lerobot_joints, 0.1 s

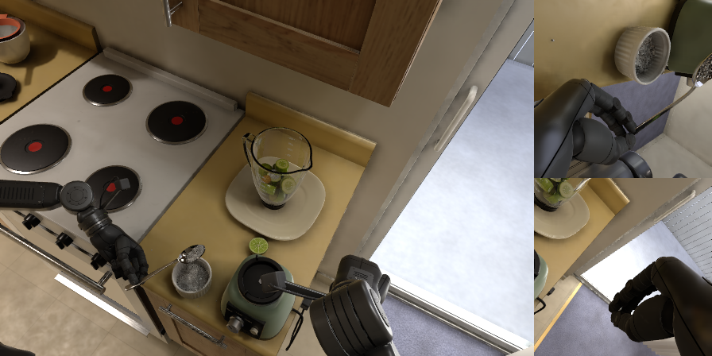R joints 133 70 -99 122 -93 88 -135, 399 -300 268, 1 -12 -99, 100 7 0, 0, tips 15 42 124, 23 50 126, 6 50 125, -10 42 60, -21 40 55. L joints 80 64 -99 114 143 -53 60, 297 93 87, -60 -80 8, -33 33 88, 0, tips 16 -40 124, 24 -53 125, 6 -51 125, -10 -43 56, -22 -42 51. Torso joints 308. Camera 130 -246 883, 55 23 -80, 46 -88 7
{"right_j1.pos": 133.2, "right_j2.pos": 69.7, "right_j3.pos": -98.7, "right_j4.pos": 121.9, "right_j5.pos": -93.3, "right_j6.pos": 87.8, "right_j7.pos": -134.9, "right_grip.pos": 0, "right_thumb_x.pos": 15.5, "right_thumb_y.pos": 41.5, "right_thumb_z.pos": 123.8, "right_index_x.pos": 23.4, "right_index_y.pos": 50.5, "right_index_z.pos": 125.5, "right_middle_x.pos": 6.3, "right_middle_y.pos": 49.8, "right_middle_z.pos": 124.7, "right_ring_x.pos": -10.0, "right_ring_y.pos": 41.8, "right_ring_z.pos": 60.3, "right_little_x.pos": -21.2, "right_little_y.pos": 40.3, "right_little_z.pos": 54.7, "left_j1.pos": 80.2, "left_j2.pos": 64.1, "left_j3.pos": -99.1, "left_j4.pos": 114.5, "left_j5.pos": 143.2, "left_j6.pos": -52.8, "left_j7.pos": 59.9, "left_grip.pos": 0, "left_thumb_x.pos": 15.6, "left_thumb_y.pos": -40.3, "left_thumb_z.pos": 123.9, "left_index_x.pos": 24.0, "left_index_y.pos": -53.2, "left_index_z.pos": 124.9, "left_middle_x.pos": 6.4, "left_middle_y.pos": -51.4, "left_middle_z.pos": 125.3, "left_ring_x.pos": -10.0, "left_ring_y.pos": -43.4, "left_ring_z.pos": 55.7, "left_little_x.pos": -22.0, "left_little_y.pos": -41.9, "left_little_z.pos": 50.6, "t1.pos": 308.1}

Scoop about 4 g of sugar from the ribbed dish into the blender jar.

{"right_j1.pos": 133.1, "right_j2.pos": 69.7, "right_j3.pos": -98.8, "right_j4.pos": 122.0, "right_j5.pos": -93.4, "right_j6.pos": 87.7, "right_j7.pos": -134.9, "right_grip.pos": 0, "right_thumb_x.pos": 16.4, "right_thumb_y.pos": 45.3, "right_thumb_z.pos": 122.6, "right_index_x.pos": 23.3, "right_index_y.pos": 48.7, "right_index_z.pos": 125.2, "right_middle_x.pos": 6.1, "right_middle_y.pos": 48.0, "right_middle_z.pos": 123.8, "right_ring_x.pos": -10.1, "right_ring_y.pos": 41.8, "right_ring_z.pos": 60.2, "right_little_x.pos": -21.6, "right_little_y.pos": 40.1, "right_little_z.pos": 54.1, "left_j1.pos": 84.9, "left_j2.pos": 61.2, "left_j3.pos": -98.7, "left_j4.pos": 112.9, "left_j5.pos": 144.0, "left_j6.pos": -51.3, "left_j7.pos": 67.0, "left_grip.pos": 0, "left_thumb_x.pos": 14.8, "left_thumb_y.pos": -55.3, "left_thumb_z.pos": 117.9, "left_index_x.pos": 21.6, "left_index_y.pos": -43.5, "left_index_z.pos": 120.9, "left_middle_x.pos": 6.0, "left_middle_y.pos": -47.2, "left_middle_z.pos": 123.5, "left_ring_x.pos": -10.1, "left_ring_y.pos": -43.6, "left_ring_z.pos": 55.6, "left_little_x.pos": -21.6, "left_little_y.pos": -41.9, "left_little_z.pos": 50.5, "t1.pos": 308.6}
